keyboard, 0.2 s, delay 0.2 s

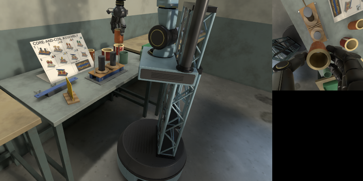R -107 283 1296, 0 100 0, -51 0 86, 66, tips 0 -43 175, 30 35 177, 0 46 179, -30 35 177. Base. Camera 1394, 4 53 85, 100 -8 0

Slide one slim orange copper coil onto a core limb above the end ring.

> a8 f22 s6 x14
